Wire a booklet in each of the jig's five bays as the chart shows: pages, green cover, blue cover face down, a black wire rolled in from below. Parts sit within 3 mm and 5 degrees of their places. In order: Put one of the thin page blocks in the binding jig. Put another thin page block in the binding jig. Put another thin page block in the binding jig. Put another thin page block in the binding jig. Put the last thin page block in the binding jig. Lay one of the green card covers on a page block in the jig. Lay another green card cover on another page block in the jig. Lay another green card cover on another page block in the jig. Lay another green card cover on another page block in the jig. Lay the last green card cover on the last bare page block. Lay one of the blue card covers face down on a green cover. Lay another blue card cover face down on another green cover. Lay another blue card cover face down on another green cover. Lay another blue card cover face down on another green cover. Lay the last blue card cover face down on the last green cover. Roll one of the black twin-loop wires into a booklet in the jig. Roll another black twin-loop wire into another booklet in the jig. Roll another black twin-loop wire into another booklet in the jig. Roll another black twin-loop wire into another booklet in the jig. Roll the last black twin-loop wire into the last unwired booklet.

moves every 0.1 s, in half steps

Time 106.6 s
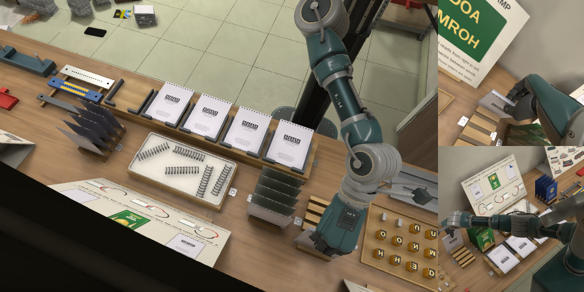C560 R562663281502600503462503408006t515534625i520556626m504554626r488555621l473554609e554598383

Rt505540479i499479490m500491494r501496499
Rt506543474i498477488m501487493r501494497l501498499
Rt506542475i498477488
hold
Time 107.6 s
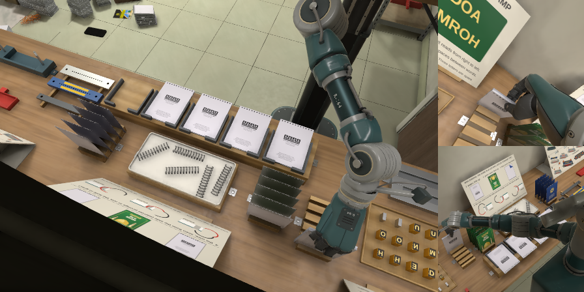C560 R562663281502600503462503408002t516538624i520554625m506554625r488554621l473552609e554598384

hold
R503488504e494488495
R503474504e484482497
R503452508e471482500
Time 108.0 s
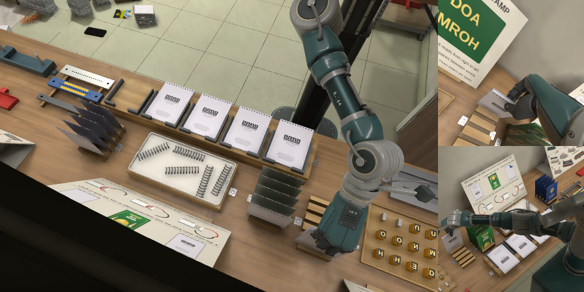C560 R562661281502600503462503408002t516538624i520554625m506554625r488554621l473552609e551597383

R506432516e462488506
R512418535e447494514
R520418556t504540476i499474487e437500525
R523432582e433508532
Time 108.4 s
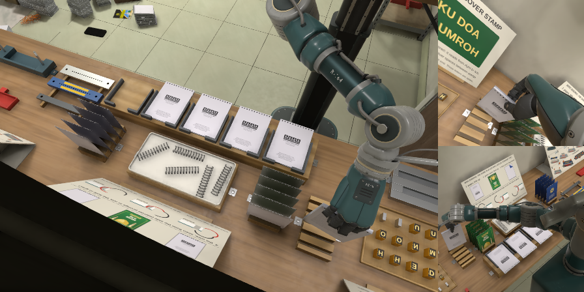C560 R565643290502600502462503408001t517539624i520556626m506554625r488552620l473551608e539596387

R523448600e434514540
R515462612503496499500e433516548
R505472615504490497500e429514555
R492482614508476497500
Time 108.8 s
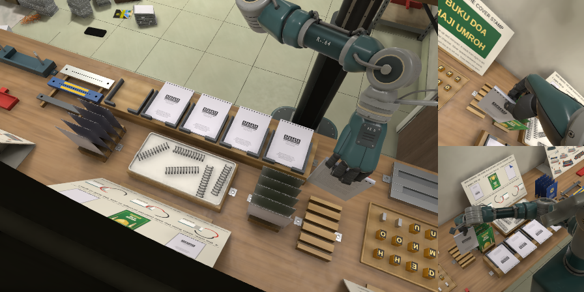C560 R567636311503600502465503407001t517539624i520556626m506554625r488552620l473551608e523599398

R480492610514460498500
R471498602519448498500
R466504590522440500500t503539477i499473486r500497499
R461506581524436500500
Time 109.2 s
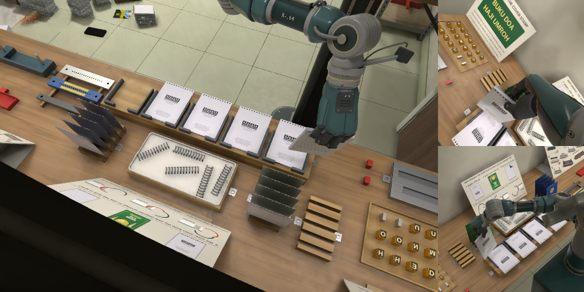C560 R560635336499599517505517402001t517539624i520556626m506554625r488552621l473551608e508598413

R459506576526434501500
R457508571526434506500
R455512567527434508500
R451514565527436513500
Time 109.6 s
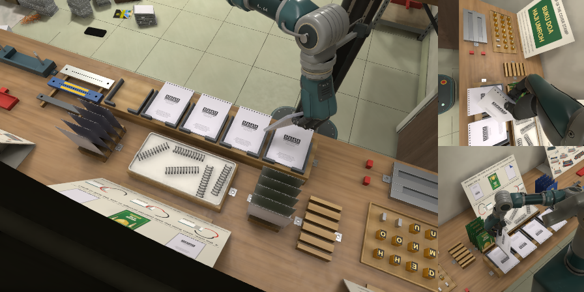C560 R549637351482594530548535420001t517539624i520556626m506554625r488552621l473551608e499593421

R449514564524436516500
R449514564523438517500
R449516564523438522500t502539477
R446518561519438525500
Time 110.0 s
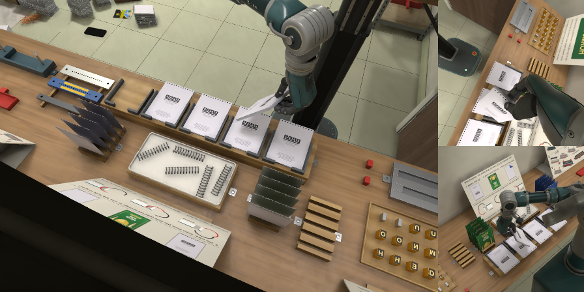C560 R536641365454584530571555456001t517539624i520556626m506554625r488552621l473551608e496589426

R446518561517438526500e482480524
R444520562513440528500
R443522564509440531500
R441524563507440532500
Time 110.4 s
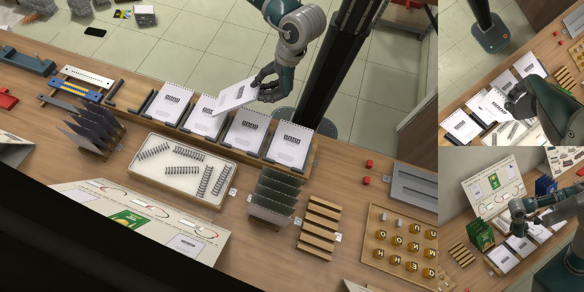C560 R524644376430571512570571490001t517539624i520556626m506554625r488552621l473551608e492585433

R439526562503440530500t501538478i498472485m499487493
R439530562499440530500
R437532563495440533500
R436534560491440533500m502489494r501496499
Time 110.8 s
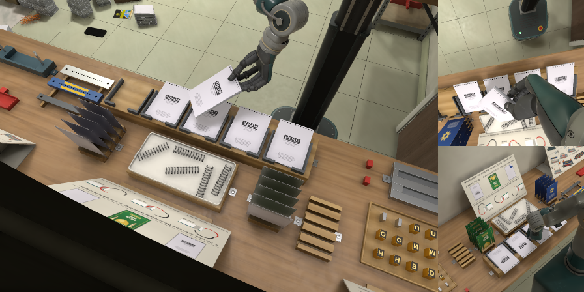C560 R509651388417551477548586518001t516539624i522556626m502554625r488552621l473551608e487583449

R437536558487440532500
R435538557484440530500
R434540555482442529500
R436544549479444525500
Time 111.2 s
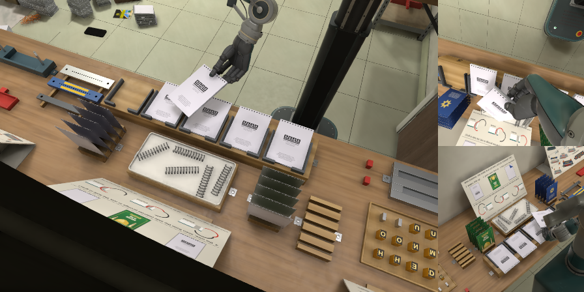C560 R494658399427528437518596522001t516539624i522556626m502554625r488552621l473551608e486576473

R440546542476446522500
R444552538478452518500
R449562533480456515500
R459558525484466510500
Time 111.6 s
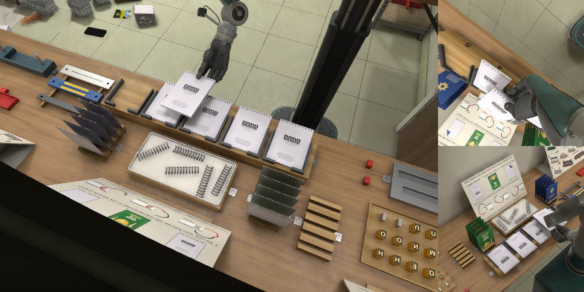C560 R481671407456505411496600508001t516539624i522556626m502554625r488552621l473551608e488573482

R475544515491480505500
R489524504495490502500t500538478i497472485m503488493r500495498
hold
hold
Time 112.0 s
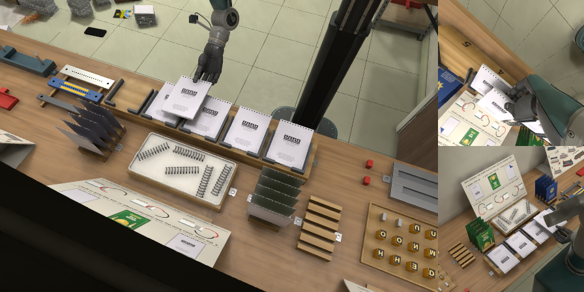C560 R479675409462502408494600505001t516539624i521556626m505554625r487552621l473551608e488576481

R503498499
hold
B501498500
Rm500488494r501494498 B501492500
B501483500
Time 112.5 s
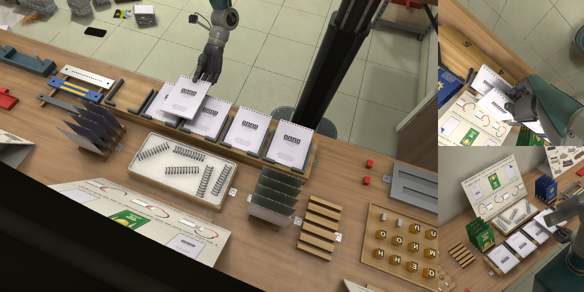C560 R478675408462502408494600505001t516539624i521555626m505554625r487552621l473551608e487576481

B501475500
B502468500
Rr501493497 B503463500
B503460500
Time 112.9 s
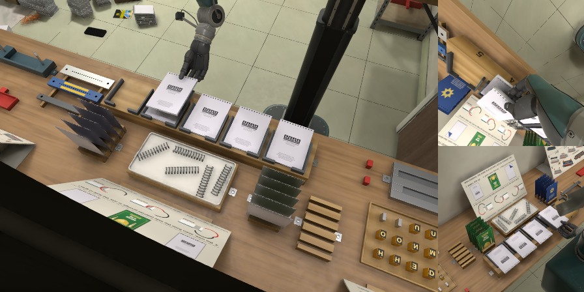C560 R465675413462502408494600504001t516538624i521555626m506554625r487551622l473551608e475576485

B503458500
B503457500
B503458500
B502461499
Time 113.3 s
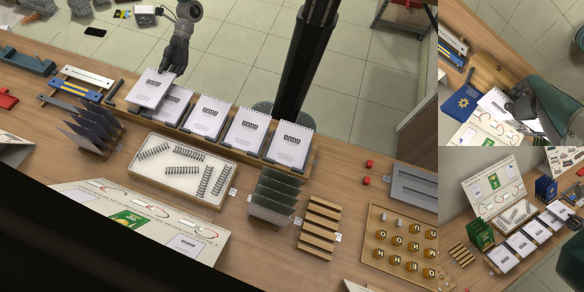C560 R447675418462502408494600505001t516538624i521555626m506554625r487551622l473551608e457576491

B502465499
Rt499538479r502493497 B502470500
B502477501
B501485500
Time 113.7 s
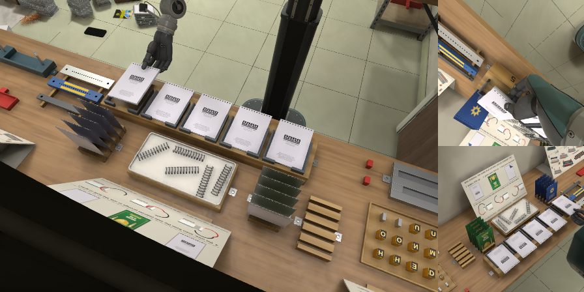C560 R435675423462502408494600504001t516538624i521555626m506553625r487551622l473551608e444576495

B501493500
hold
hold
hold
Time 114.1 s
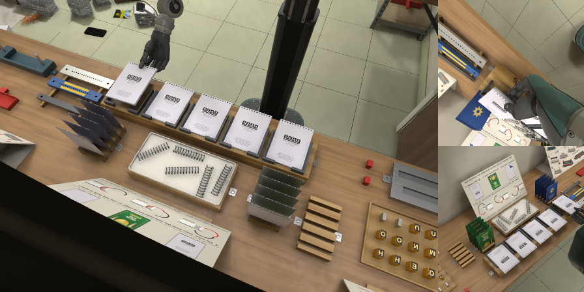C560 R433675423462502408494600505002t516537624i521554625m506553625r488550621l473551608e442576496

hold
hold
hold
Rt499540478m499490495
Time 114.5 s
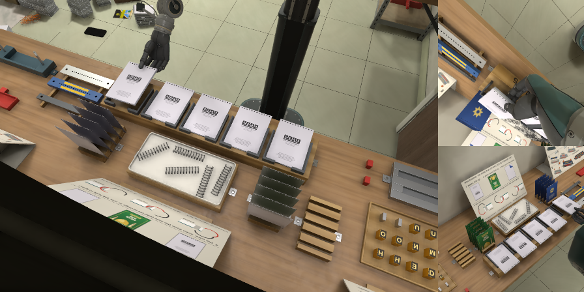C560 R433675423462502408494600504002t516537624i521554625m506553625r488550621l473551608e442576496

hold
hold
R505504504499500502500
R505514509497500505500
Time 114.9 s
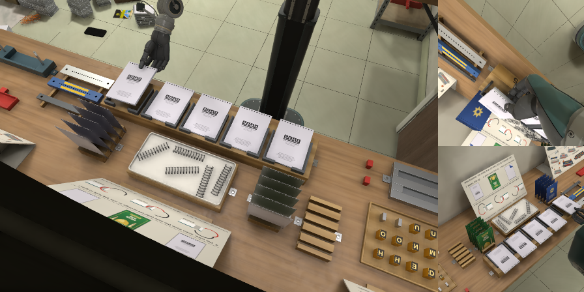C560 R433676423462502408494600504002t515537624i521554625m503553625r488550621l473551608e442577495

R506528516497500507500
R505536518494500508500
R505534513
R503530504500500500500
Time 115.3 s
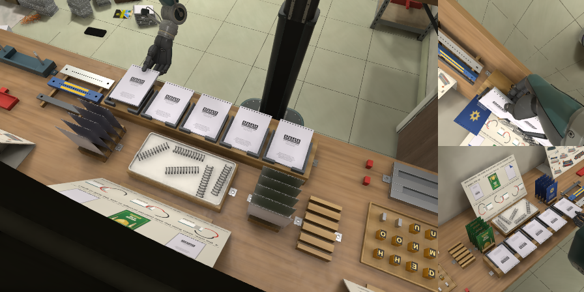C560 R433683426462497408489599501002t515537624i521554625m503553625r488550621l473551608e443584492

R499520493505502494500
R497512488508502488500
R497504488507500490500
R500500491505500494500t499531485i498479489m501493496r501495497
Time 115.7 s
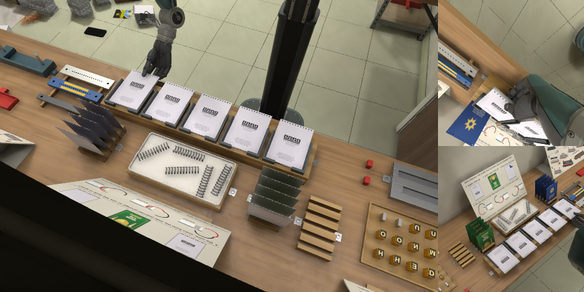C560 R433686425461503408495600505002t515537624i521554625m503553625r488551622l473551608e443584491

Rt499511496i499493497m500497498r500498499
R501498498501500498500t500499500i500501500m500500499r500499500l500501500
Rt500499500i500501500m500501500r500500499l500502500
Rt500499500i500502500m500502500r500501499l500503500
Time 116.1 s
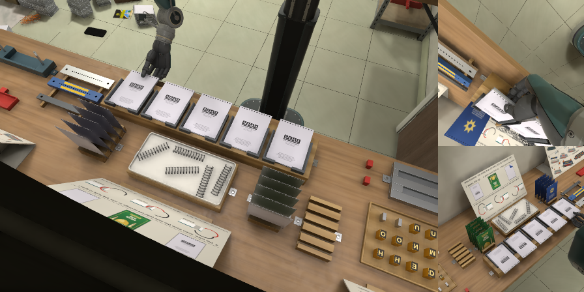C560 R432686424461505408497600507006t515534625i521556625m503554625r487552622l474552608e443584491

Rt500499500i500502500m500502500r500502499l500503500
Rt500496500i500506500m500506500r500506500l499507500
Rt500494499i500507500m500507500r500512500l499511501
Rt500496500i500505500r500512500l499509501
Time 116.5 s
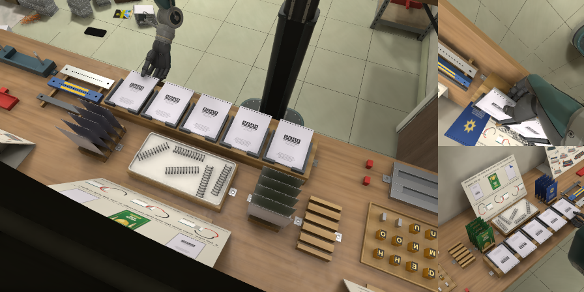C560 R432686424461505408497600507014t515531624i521561625m503560625r487559622l473559608e443584491

Rt500499500m501503500r500506500l500506501
Rl500503500
Rr500498500
Rm500501500
hold
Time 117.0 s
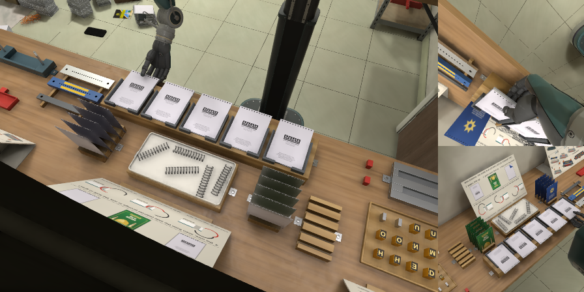C560 R432686424461505408497600507018t515530624i521563625m504563625r487564622l473566609e443584491

hold
hold
hold
R504500500
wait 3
R504498506
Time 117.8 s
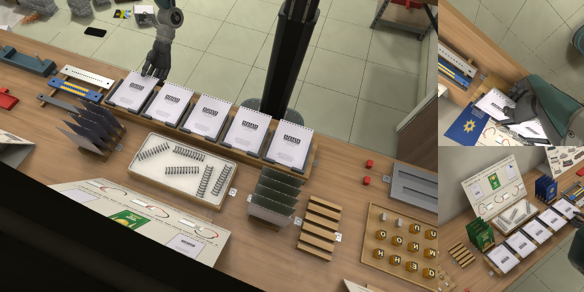C560 R432687424461505408497600507018t515530624i521563625m504564625r487564622l473566609e443584491

R507498512
R512498526
R516494536
R520486543505500498500
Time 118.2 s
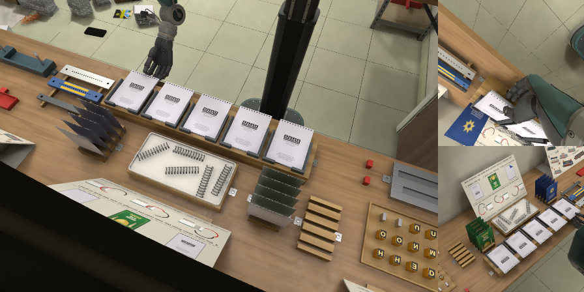C560 R434686428461505408497600507018t515530624i521563625m504564625r487564622l473566609e443583493

R518474542511500496500
R510452529523502493500
R504434515535502488500
R504432506536500486500
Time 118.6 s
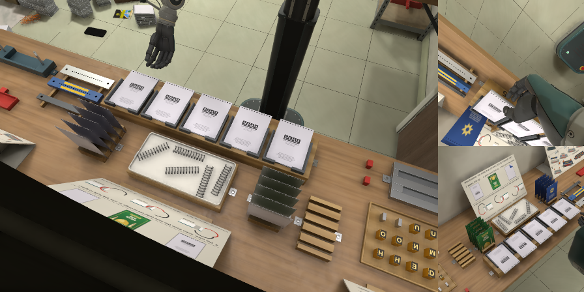C560 R436680435461519410501598520018t515530624i521563625m504564625r487564622l473566609e443569501

R506442501528498489500
R504450500522498491500
R503458499520500492500
R503466499517500493500
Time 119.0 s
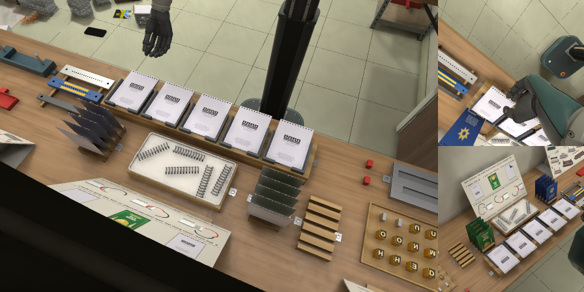C560 R437667436464542416510591541018t515530624i521563625m504564625r487564622l473566609e445558508

R503478499512500494500
R503492499505500498500
hold
R502500501
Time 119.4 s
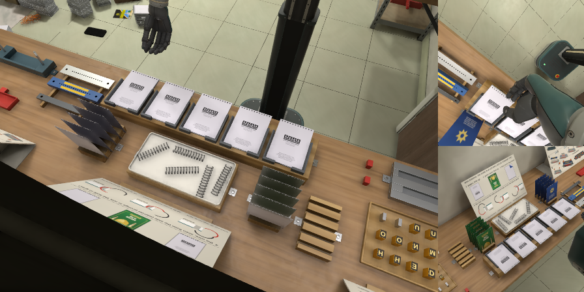C560 R437665436465547419513588545018t515530624i521563625m504564625r487564622l473566609e446555509

hold
Rt500499500i500503500
Rt499490502i501513503m500507502r501495497l500499500
Rt499475502i502527502m500521503r502482484l503488495
Rt500464500i502532500m501532502r502475465l507475479
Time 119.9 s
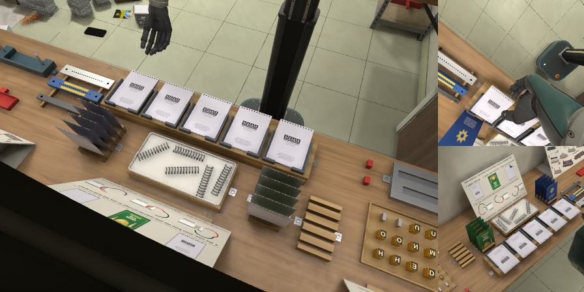C560 R437665436465547419513588545039t514520626i522576628m504571627r488557617l473563608e446555509

Rt501468496i502529496m502534498r502481456l507474460
Rt501480496m502524497r501495466l503487459
Rt500491498r500502480
Rr500503493l500501492
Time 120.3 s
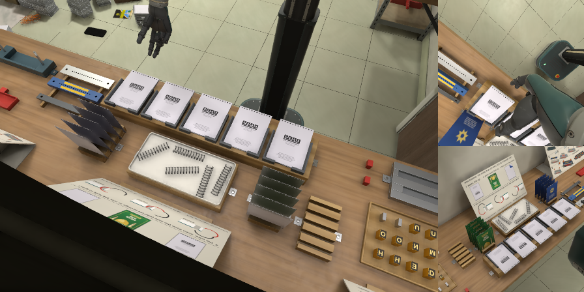C560 R437665436465547419513588545096t515488623i524605624m506606625r490540569l479539562e446555509

Rm500501500r500500498l500500498
Rr500500498l500500498
hold
R504496500t500503501i500493501m500496500
R513486495499506497500t500508501i500487501m500491500
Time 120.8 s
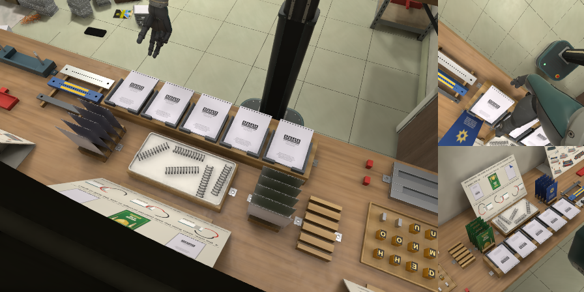C560 R437664436465547419513588545096t515488623i524604625m506606625r490540566l478539560e446555509

R527472486497516492500t500512501i500485501m500488500
R550458464493532483500t500512500i500487500m500488500
R571450443488548474500t500511500i500488500m500488500
R588454427486560469500t500512500i500488500m500488500
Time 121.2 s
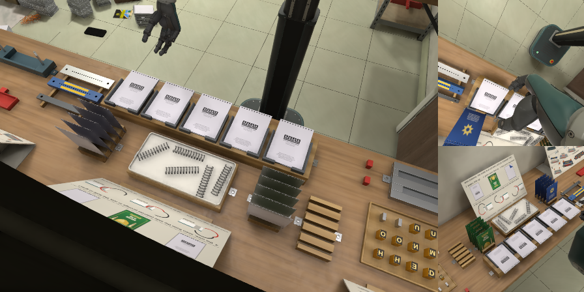C560 R447656429453548426533588535071t515503624i524585625m506591625r490540566l478539560e446556509

R593464416487566467500t500514500i500488500m500488500
R597472409485566466500t500512500i500488500m500488500
R599476405483566465500t500511500i500488500m500488500
R599480405483568465500t500510500i500488500m500488500
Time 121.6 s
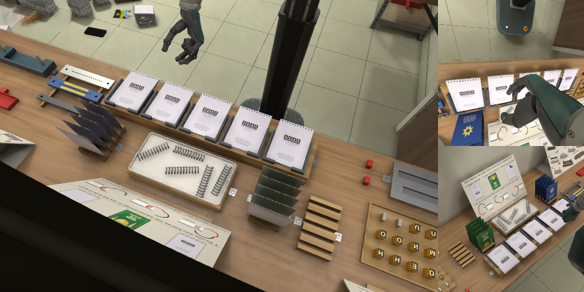C560 R466650411435555448564577501041t515517624i524570625m506576625r490540566l478539560e441573493

R598482403485568466500t500509500i500489500m500488500
R596484402485568466500t500510500i500494500m500488500
R596486402483568465500t500510500i500496500m500495500e531580375
R596488402483566465500t500504500m500495500
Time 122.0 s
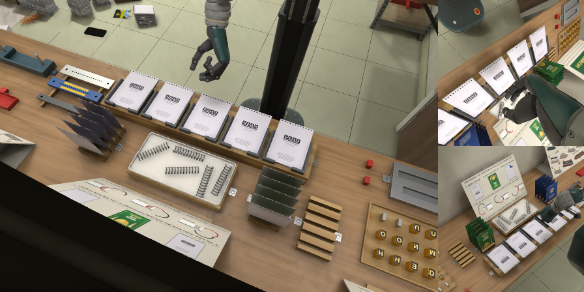C560 R487648390432569476571556458017t515529625i524560626m506562625r490540566l478539560e445593465

R592490400482566467500t500504500
R591492402483568465500t500502499i499498499m500498499
R589494403483566465500t501507498i499497499m500497499r500500498l501500498
R586494404483566465500t500501500i500499500m500499500r500500499l500500499
